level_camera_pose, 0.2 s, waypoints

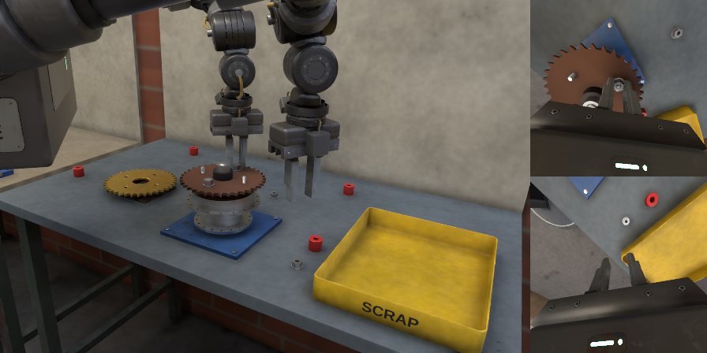R 70 289 675, 0 100 0, 85 0 53, 30. L -55 330 925, 0 100 0, 97 0 25, 16. Base. Camera 471, 1 36 93, 100 -3 0
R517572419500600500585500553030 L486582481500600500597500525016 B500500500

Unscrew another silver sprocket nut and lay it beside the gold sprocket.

R518572419 L486583481500600500572500569000 B501500500
